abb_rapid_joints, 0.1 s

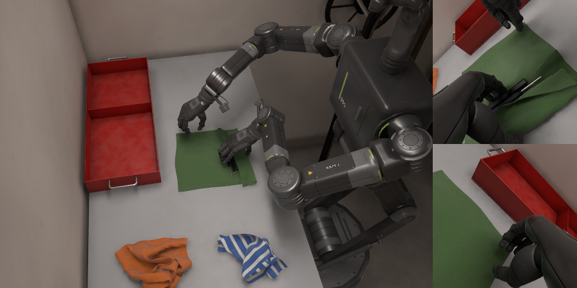R joints 49 50 -60 102 42 -62 40, 517 -232 57, 0 0 -100, 99 17 0, 28, tips 15 25 124, 21 68 125, 4 68 126, -12 69 121, -28 70 110. L joints 67 -1 -101 95 28 -89 100, 381 -123 17, 1 0 -100, -100 5 -1, 74, tips 15 -3 124, 21 -93 125, 4 -91 125, -12 -92 122, -27 -93 108. Torso joints 359. Base. Camera 622 759 1234, -12 -61 -79, -98 18 0
T_ROB_R: MoveAbsJ [49.5,49.8,-59.7,101.7,42.3,-62.4,40.1], vmax, fine, tool0;
T_ROB_R: g_MoveTo 27.8;
T_ROB_R: Set_thumb [15.1,25.4,124.3];
T_ROB_R: Set_index [21.2,67.9,125.3];
T_ROB_R: Set_middle [3.6,68.4,125.7];
T_ROB_R: Set_ring [-12.3,68.6,121.4];
T_ROB_R: Set_little [-27.8,70.3,109.5];
T_ROB_L: MoveAbsJ [67.1,-1.2,-100.7,95.4,28.4,-88.8,100.2], vmax, fine, tool0;
T_ROB_L: g_MoveTo 74.3;
T_ROB_L: Set_thumb [15.3,-2.7,124.1];
T_ROB_L: Set_index [20.6,-92.8,125.5];
T_ROB_L: Set_middle [4.1,-91.3,125.2];
T_ROB_L: Set_ring [-12.5,-91.8,122.0];
T_ROB_L: Set_little [-27.0,-93.3,107.6];
Set_torso [359.0];
Set_base [0.0,0.0,0.0];

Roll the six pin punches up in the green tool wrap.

T_ROB_R: MoveAbsJ [49.5,49.8,-59.7,101.7,42.4,-62.4,40.0], vmax, fine, tool0;
T_ROB_R: g_MoveTo 27.7;
T_ROB_R: Set_thumb [15.4,25.3,124.0];
T_ROB_R: Set_index [21.2,68.2,125.3];
T_ROB_R: Set_middle [3.6,68.9,125.2];
T_ROB_R: Set_ring [-12.7,67.9,122.1];
T_ROB_R: Set_little [-27.8,70.4,109.5];
T_ROB_L: MoveAbsJ [66.9,-1.3,-100.8,95.7,28.3,-89.2,100.5], vmax, fine, tool0;
T_ROB_L: g_MoveTo 53.5;
T_ROB_L: Set_thumb [15.3,-13.2,124.1];
T_ROB_L: Set_index [20.5,-93.1,125.0];
T_ROB_L: Set_middle [4.1,-88.3,125.2];
T_ROB_L: Set_ring [-12.5,-84.2,122.0];
T_ROB_L: Set_little [-27.6,-86.4,109.1];
Set_base [0.0,-0.1,0.0];
